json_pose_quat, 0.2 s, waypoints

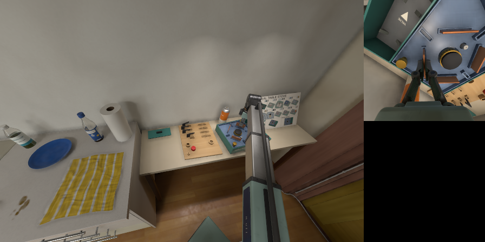R 802 407 107, 0 0 -100, -95 -31 0, 3. Base. Camera 10 230 789, 48 53 -70, 74 -67 0
{"arm": {"position": [0.802, 0.407, 0.107], "rotation": [0.001, -0.810, 0.587, 0.001], "gripper": 0.003}, "base": [0.000, 0.000, 0.000]}

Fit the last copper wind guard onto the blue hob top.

{"arm": {"position": [0.802, 0.408, 0.102], "gripper": 0.000}, "base": [-0.001, 0.000, 0.000]}
